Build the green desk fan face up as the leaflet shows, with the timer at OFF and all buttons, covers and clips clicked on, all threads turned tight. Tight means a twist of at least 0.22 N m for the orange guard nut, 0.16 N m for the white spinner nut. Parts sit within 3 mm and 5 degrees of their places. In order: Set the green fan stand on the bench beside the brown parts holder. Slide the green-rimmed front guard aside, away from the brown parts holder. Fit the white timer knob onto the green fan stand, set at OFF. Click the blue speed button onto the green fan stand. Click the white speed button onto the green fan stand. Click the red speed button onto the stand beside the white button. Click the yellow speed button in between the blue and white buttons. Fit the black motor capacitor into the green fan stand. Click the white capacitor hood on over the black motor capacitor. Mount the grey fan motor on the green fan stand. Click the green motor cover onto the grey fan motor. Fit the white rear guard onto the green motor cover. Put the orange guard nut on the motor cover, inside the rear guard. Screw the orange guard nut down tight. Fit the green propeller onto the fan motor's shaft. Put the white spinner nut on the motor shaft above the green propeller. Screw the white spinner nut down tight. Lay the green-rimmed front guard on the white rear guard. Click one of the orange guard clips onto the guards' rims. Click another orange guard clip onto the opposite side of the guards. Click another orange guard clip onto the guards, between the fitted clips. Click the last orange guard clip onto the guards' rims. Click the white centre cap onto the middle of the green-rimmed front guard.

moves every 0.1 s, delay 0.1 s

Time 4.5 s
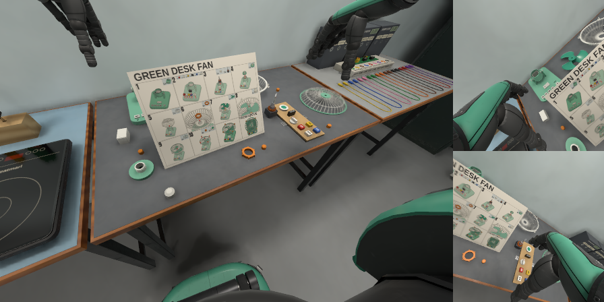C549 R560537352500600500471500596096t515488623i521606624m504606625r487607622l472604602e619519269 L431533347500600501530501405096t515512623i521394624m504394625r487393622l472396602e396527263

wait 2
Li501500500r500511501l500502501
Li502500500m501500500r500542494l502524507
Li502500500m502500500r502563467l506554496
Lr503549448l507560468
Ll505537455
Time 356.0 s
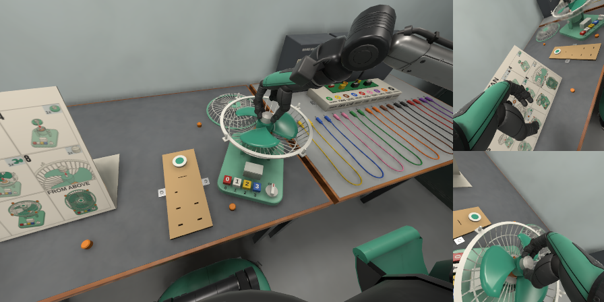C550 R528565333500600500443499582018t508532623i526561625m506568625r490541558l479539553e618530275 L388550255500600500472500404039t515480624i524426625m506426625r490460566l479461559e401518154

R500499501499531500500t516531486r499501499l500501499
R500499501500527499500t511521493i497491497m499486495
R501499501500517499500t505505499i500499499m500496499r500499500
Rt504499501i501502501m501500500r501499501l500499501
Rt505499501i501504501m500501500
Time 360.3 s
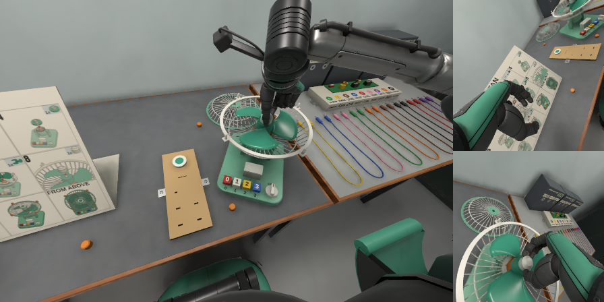C550 R527565333500600500550500587024t508530623i526566625m507570626r490543556l478542551e598527299 L388550255500600500472500404039t515480624i524426625m506426625r490460566l479461559e401518153

Rt503492500i499506500m500506499r500499502l500499501
Rt504491501i499507500m500507499r500500504l500499503
Rt504494501i498506500m500504500r500499504
R501501500i499501500m500499500l501499506
Rt502500500m500496500r500497504
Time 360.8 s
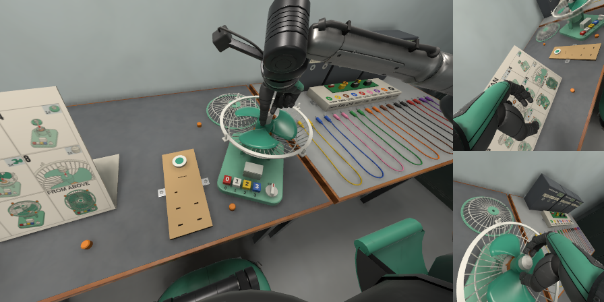C550 R527565333500600500550500587039t513521624i525574625m507577625r490542560l478540554e599527299 L388550255500600500472500404039t515480624i524426625m506426625r490460566l479461559e401518153

R501501500t501500500i499498500m500496500r500498504l500500503
Rr500499505l500500502
Rr500500502
Rt501499500i500501500m500501500r500500502
R500493500m500501500l501499501e500491499
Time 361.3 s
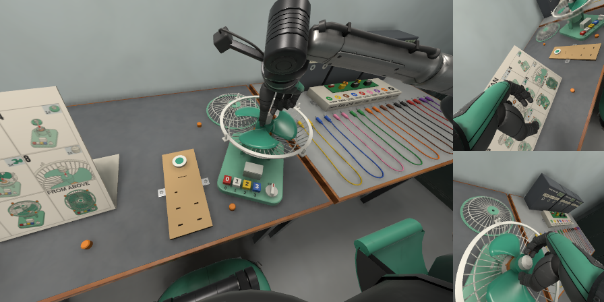C550 R528565333500600500550500587036t514521624i523572625m507573625r490540565l478540559e599527299 L388550255500600500472500404039t515480624i524426625m506426625r490460566l479461559e401518153

R500483500t500499500e498484499
R500483500e498486499
R500492499
hold
hold
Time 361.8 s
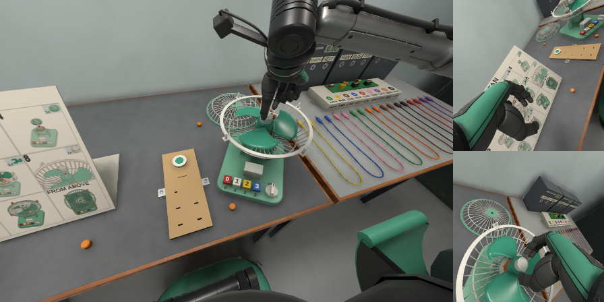C550 R528560333500600500550500587038t515520624i524573625m507574625r490540566l479539560e599522298 L388550255500600500472500404039t515480624i524426625m506426625r490460566l479461559e401518154

hold
Rt500498501i500503501m499498499
Rt500490502i498512502m499487492
Rt500479501i495523501m499473473
Rt500473498i494526498m500474462
Rt501478497i494519496m501487465
Ri496509497m501498479
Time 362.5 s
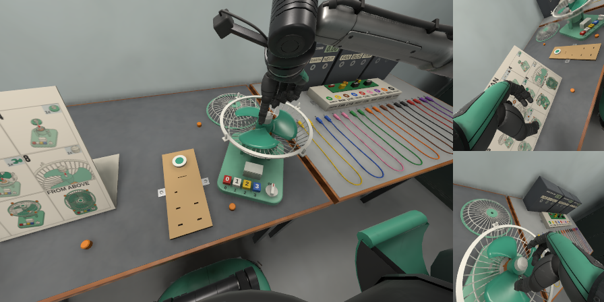C550 R528560333500600500550500587061t515496625i518600626m506545591r490540566l479539560e599522298 L388550255500600500472500404039t515480624i524426625m506426625r490460566l479461559e401518153

Rt500495499m500499490
Rm500499495
hold
hold
hold
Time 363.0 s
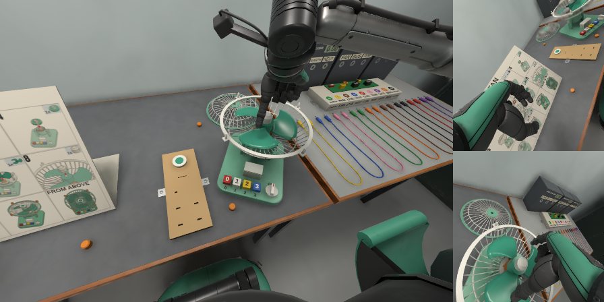C550 R528560333500600500550500587072t515488623i515606624m506543575r490540566l479539560e599522298 L388550255500600500472500404039t515480624i524426625m506426625r490460566l479461559e401518153

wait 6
R497491513500495500500t500502501i500492502
R494484527500489500500t500508502i500486502
R492484537501484500500t500512501i500483496
R491490541501482500500t500513501i500488493
R491495542500481500500i500494492
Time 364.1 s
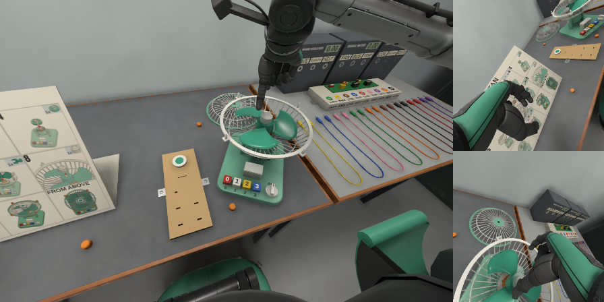C550 R525554346500600500532500595051t515499626i515586621m506543575r490540566l479539560e597522299 L388550255500600500472500404039t515480624i524426625m506426625r490460566l479461559e401518153

R491497540500480500500i500496492e498500502
R492498538501480500500t500501497i500496492e497499502
R492499536501480501500t500505492
R492501534501480501500t500505491
R492502534501481501500t500504492
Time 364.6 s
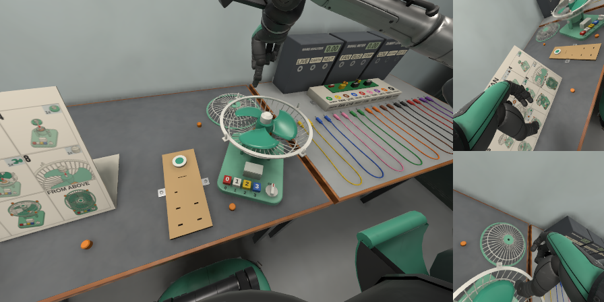C550 R521554364500600499500501600040t515507621i515581611m506543575r490540566l479539560e595522301 L388550255500600500472500404039t515480624i524426625m506426625r490460566l479461559e401518153

R493504533501481500500t500504492
R493507532501480500500t500505497i500497499m500500499
R493511531501480501500t500512500i501489497m500500497r500501498l500500498
R493514530501481501500t500502498i500499500m500500499r500501500l500500499
R493518528500481501500t500498496i499504501m500500501e487506508
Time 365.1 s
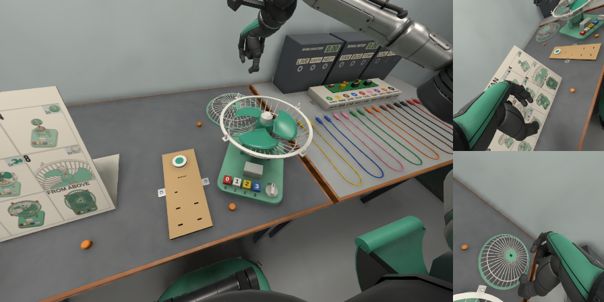C550 R517558382500600500463500593026t515518613i516574609m506543573r490540565l479539559e589526305 L388550255500600500472500404039t515480624i524426625m506426625r490460566l479461559e401518153

R493522526500480500500r500500501l500500501
R495526523501480500500
R495530520501481501500t500499500
R496533517501481501500
R497536514500481501500
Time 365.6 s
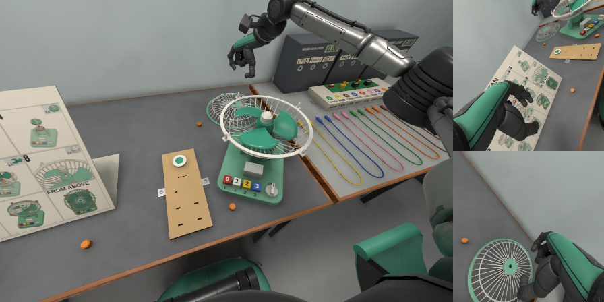C550 R514572394500600500433500574033t515513609i515580610m506543574r490540566l479539560e581532310 L388550255500600500472500404039t515480624i524426625m506426625r490460566l479461559e401518153

R498539511500481500500
R498543508501481500500
R498545505501482500500
R499544503501484500500
R500533501501490500500e486512502
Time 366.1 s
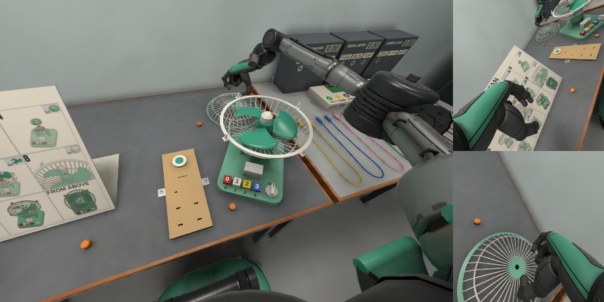C550 R513591397500600500414500552033t515513610i515580610m506543574r490540566l479539560e572540312 L388550255500600500472500404039t515480624i524426625m506426625r490460566l479461559e401518153

R500520500
R500508500
R500503500500500500500
hold
hold
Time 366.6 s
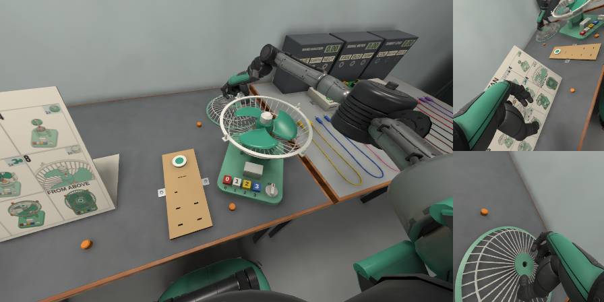C550 R513600398500600500411500546033t515513610i515580610m506543574r490540566l479539560e568544313 L388550255500600500472500404039t515480624i524426625m506426625r490460566l479461559e401518154

hold
hold
R502502500
R503506501
R503509501
R501510501
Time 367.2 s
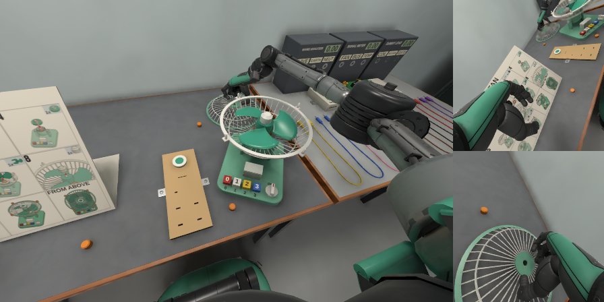C550 R514601398500600500411500546033t515513610i515580610m506543574r490540566l479539560e568545313 L388550255500600500472500404039t515480624i524426625m506426625r490460566l479461559e401518153

R500510500
R500509500
R500506500
hold
Rt501506498i501495498
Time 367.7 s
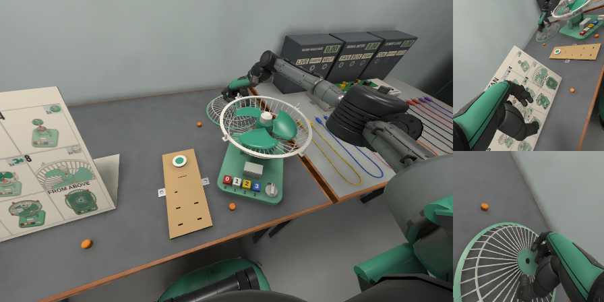C550 R514604399500600501411500546033t515513609i515580610m506543574r490540566l479539560e566546313 L388550255500600500472500404039t515480624i524426625m506426625r490460566l479461559e401518154

hold
Rt501505498i501495498
Rt500501500i500499500r500500499
Rt500502500i500498500m500500498r500500498l500501498
Rt501504499i501495499m500500497r500500497
R501501499m500500497r500500497l501500497
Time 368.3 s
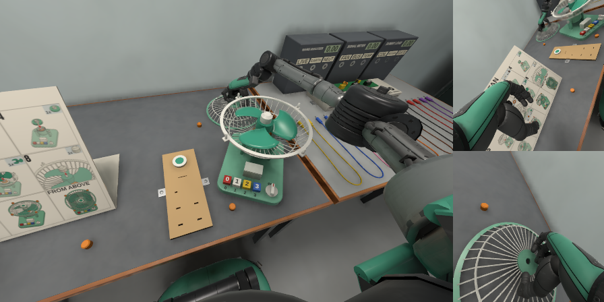C550 R514604399500600500411500546027t516518606i516576607m506544573r490541564l478540558e566547313 L388550255500600500472500404039t515480624i524426625m506426625r490460566l479461559e401518154

R501496499t501504499m500500497l501500498
R501492499t500505499i500494499m500500497r500501498l500500498
R500488500t500506499r500501498l500501498
R499489500i501493498m500500498r500501498
R500493500t500507498i501492497m500500498r500500498
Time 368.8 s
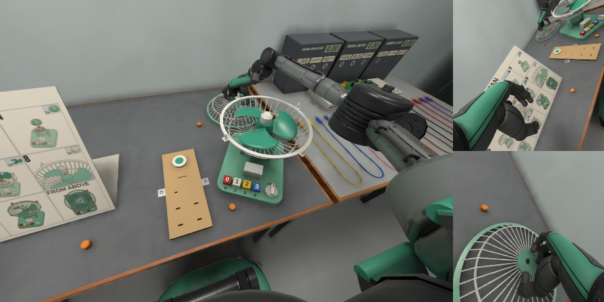C550 R514601398500600500411500546026t516518607i516576608m506544569r490541561l479540555e567545313 L388550255500600500472500404039t515480624i524426625m506426625r490460566l479461559e401518153

hold
R500499500t500509498i501491497m500501498r500501498l500500498
hold
Rt501510497i502489497m500501498r499501498l500501498
hold
R500495499t501512497i502488496m500500498r500500498
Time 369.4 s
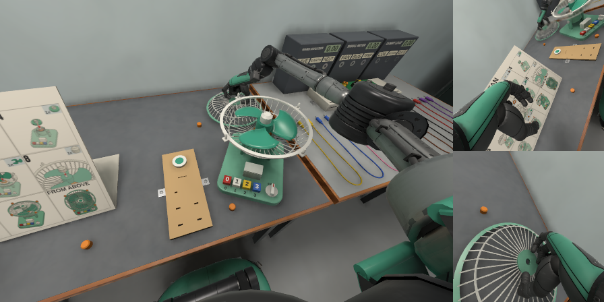C550 R514601398500600500411500546027t516519607i516576608m506545565r490542558l478541552e568545313 L388550255500600500472500404039t515480624i524426625m506426625r490460566l479461559e401518153

R500489499
R501474500500499500500
R501460499
R501449499500498500500e503477502
R501447498500497500500e501475502
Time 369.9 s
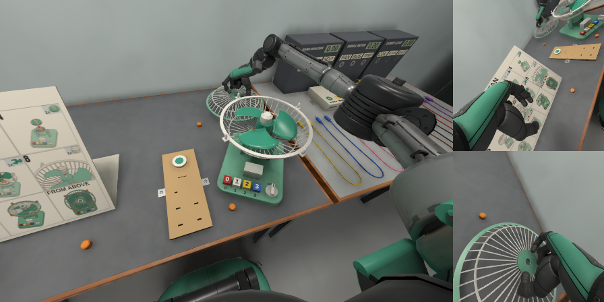C550 R514591398500600500411500546027t516519607i516576608m506545564r490542557l478541552e569541313 L388550255500600500472500404039t515480624i524426625m506426625r490460566l479461559e401518153

R502445497500496500500m500500499r500501499l500500499e499474502
R504446495500496500500
R507446493500497500500
R511449488499497500500
R517461475499496500500
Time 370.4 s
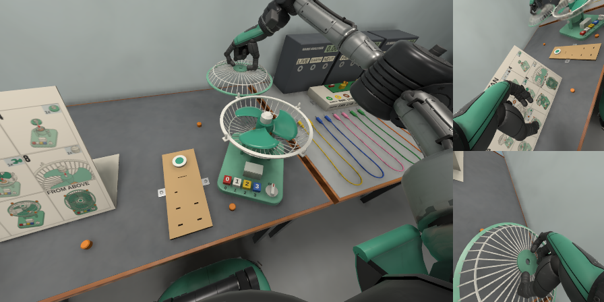C550 R516563396500600500408500540027t516519607i516576608m506545563r490543556l478541551e570529313 L388550255500600500472500404039t515480624i524426625m506426625r490460566l479461559e401518153

R520475463500496500500
R519486453500496500500e552503477
R514491448500496500500e548502475
R510494446499496500500e543502473
R507496446499496500500
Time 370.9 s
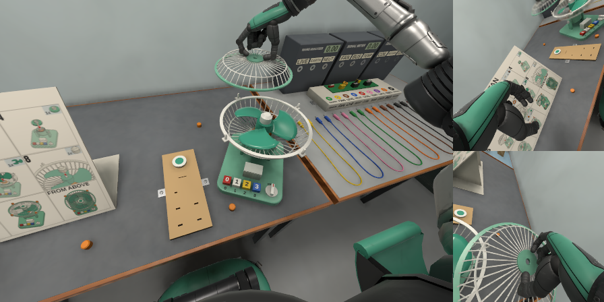C550 R524550377500600501406500534027t516519607i516576608m506545563r490543556l478541551e590527305 L388550255500600500472500404039t515480624i524426625m506426625r490460566l479461559e401518153

R505496446499496500500
R505496445499496500500
R505498445498496500500
R505501446499497500500
R504509452499498500500
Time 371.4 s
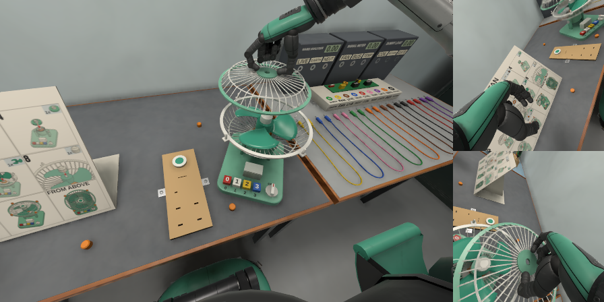C550 R527548349500600501404500528027t516519607i516576608m506545563r490543556l478541551e607529291 L388550255500600500472500404039t515480624i524426625m506426625r490460566l479461559e401518153

R503516461499498500500
R501517477
R500514491
hold
R500503500
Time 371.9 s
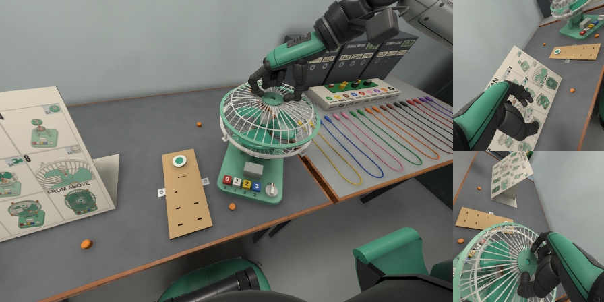C550 R528554333500600501403500525027t516519607i516576608m506545563r490543556l478541551e615530280 L388550255500600500472500404039t515480624i524426625m506426625r490460566l479461559e401518154

R500500500
hold
R500500500
R500503501499498501500
R501506502498496502500
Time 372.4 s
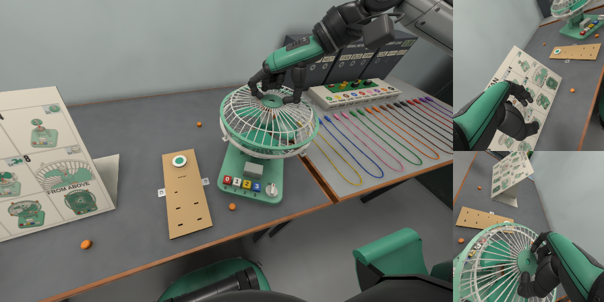C550 R529556333500600500403500524027t516519607i516576608m506545563r490543556l478541551e615530280 L388550255500600500472500404039t515480624i524426625m506426625r490460566l479461559e401518153

R501509501
R501512500500499500500
R500513499
R500512500
R500507500
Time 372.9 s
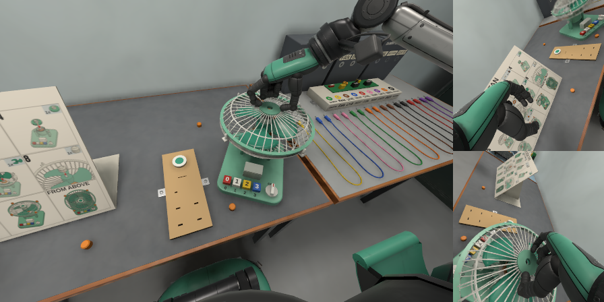C550 R529562333499600499402499521027t516519607i516576608m506545563r490543556l478541551e616531279 L388550255500600500472500404039t515480624i524426625m506426625r490460566l479461559e401518153

hold
hold
Rt501506498i501494498 L484498494500498500500t500494500i500505500m500504500
Rt501500500i500499500 L467496487500497500500
R499500500t500499500i500501500 L454494482500495500500t500495500i500505500m500504500
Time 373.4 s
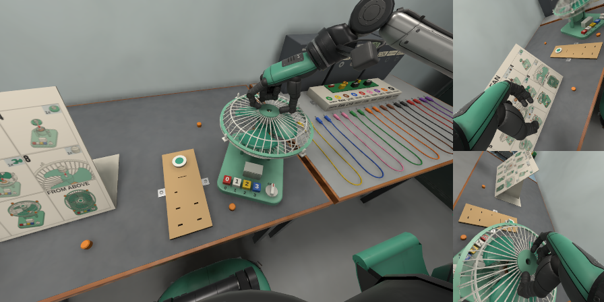C550 R529562333499600499402499521027t516519607i516576608m506545563r490543556l478541551e616531279 L382549252500600500474500403031t515476624i524430625m506429625r490460566l479461559e401518153

Rt499498501i500502500 L450493481500494500500t501500500i500501500m500501500
Rt499497501i499503501 L448493481500493500500t501489497i499506499m500505499r500500499l500500499
Rt499497502i499503502 L447493482500492501500t500499500i500501500m500501500r500500501l501500500
R500496500501500499500 L446493487499491501500t500492498i499504499m500503499r500500499
R499491499t500498502 L445493493499491501500t499505501i500498500m500500501r500500501l500500501
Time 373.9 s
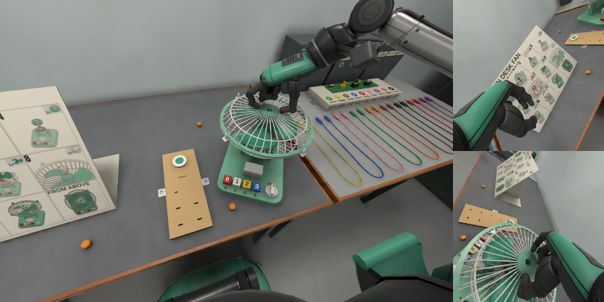C550 R529562333500600499402500522032t515515609i516580610m506545563r490543556l478541551e616531279 L355545243500600501487501401021t515470623i523434625m506432624r490460566l479461559e398518156

R489482493501501500500m500499502r500499502l500500501 L445492503500492500500
R477477486500502500500t500500499i500500499m500499506r500498504l500499503 L447492513500492500500
R465484478500503499500m500498507r500499503e489494517 L450492524500492501500
R457496473500504500500t500500499m500500506r500499506l501498505e486493519 L454493533499492502500
R453505470500505500500m500500505l501500503 L460497540500493501500
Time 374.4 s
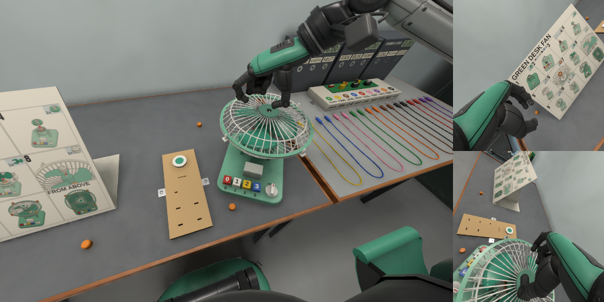C550 R518555327501600500403501525031t515515608i515580609m506543569r490541559l478540554e613530284 L330542249501600500500500400026t515474624i523433625m506433625r490460567l479461560e387519169

R454510470500505500500m500501504l500501503 L465505543500494501500
R454513470500505501500r500500502l500500502 L470519540500495501500
R454514471500506501500r500500502 L475534534
R455515470500506501500 L481544526
R455516470500506500500l501500501e462497530 L486550519
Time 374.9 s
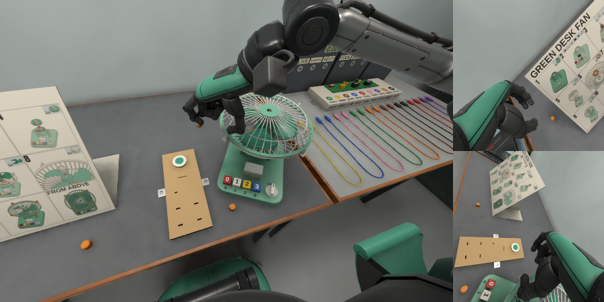C550 R494561311500600500406500534032t515515608i515580609m506544574r490541565l478540558e601529297 L314551268501600500508500400026t515474624i523433625m506433625r490460567l479461560e375528193

R456518471500506500500 L490553513
R456519472500505501500l500500501 L493555509
R457522472500505501500l500499501 L495556506
R457523472500505501500 L497555504
R459527473500505500500 L498553503
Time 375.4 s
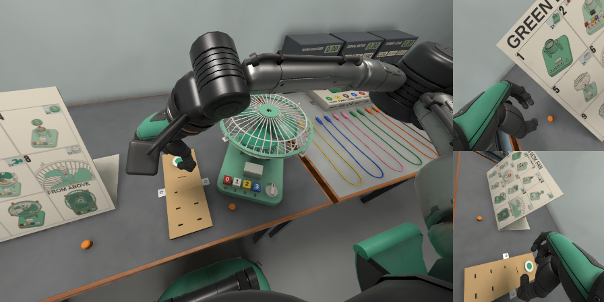C550 R471571296500600500409500543032t515515608i515580609m506544574r490541566l479539560e577529311 L310579273500600500508500400026t515474624i523433625m506433625r490460567l479461560e374533198

R463531476500505500500e448510509 L499548502
R473532482500504501500e462512504 L500535500
R483530489e476514501 L501520499
R493519495500501501500 L501507500
L501501501
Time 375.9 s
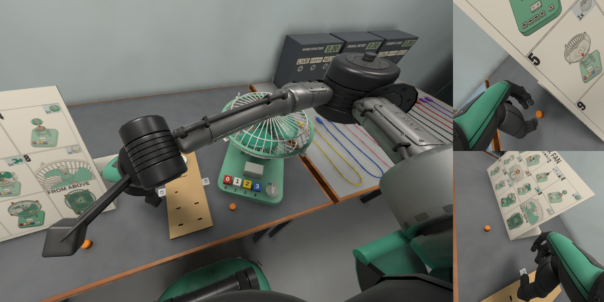C550 R456586287500600500412500548032t515515608i515580609m506544574r490541566l479539560e554535316 L310598274500600500508500400026t515474624i523433625m506433625r490460567l479461560e374538200

hold
R501500500
hold
L501503499
L501506499500499500500
L501511500
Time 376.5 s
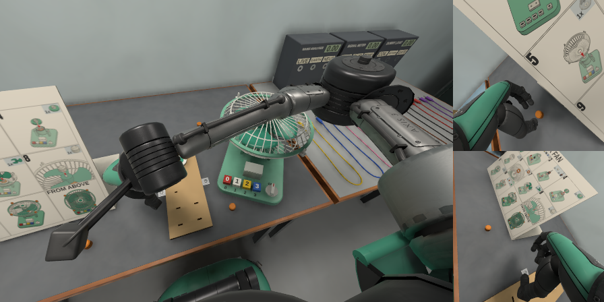C550 R456587287500600500412500548032t515515608i515580609m506544574r490541566l479539560e554536315 L310599274500600500508500400026t515474624i523433625m506433625r490460567l479461560e374538200

L501513500
L501515500
L500514500t500498500i500501500m500503500
L500509500t500495500i500503500m500505500
L500504500m500505500
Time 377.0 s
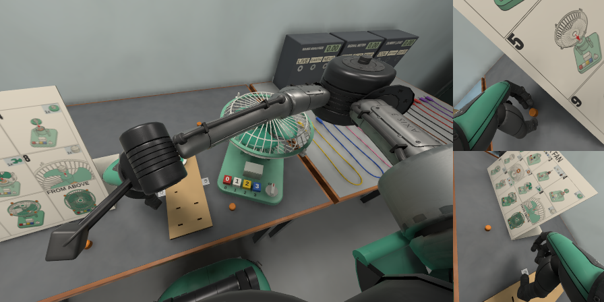C550 R456587287500600500412500548032t515515608i515580609m506544574r490541566l479539560e554536315 L310605274500600500509500400025t515474624i523433625m506433625r490460567l479461560e374540200

Lt500496500i500503500m500505500
Lt500497500i500503500m500505500
Lt500497501i500503501m500505500
Lt500497500i500503500m500505499
Lt500501500i500505500m500501500
